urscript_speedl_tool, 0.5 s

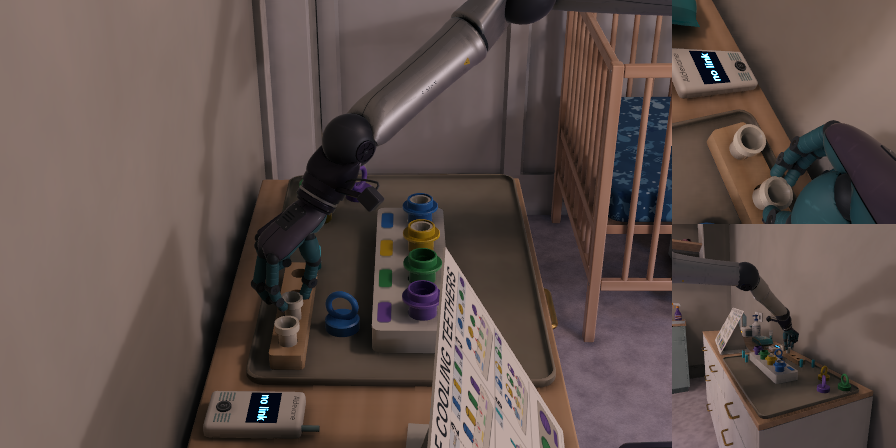R -92 772 1186, 0 100 0, -87 0 -50, 25, tips 15 25 124, 24 65 126, 6 65 125, -9 40 58, -21 40 53. Base. Camera 839, -2 48 87, 100 4 0

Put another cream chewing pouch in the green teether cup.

speedl(in_tool([0.009, -0.049, -0.136, 0.00, 0.00, 0.04]), a=5)
rq_move(231)
set_thumb([0.000, 0.000, 0.000])
set_index([0.000, 0.000, 0.000])
set_middle([0.000, 0.000, 0.000])
set_ring([-0.002, 0.001, -0.001])
set_little([0.000, 0.000, 0.000])
set_base([0.000, 0.000, 0.000])
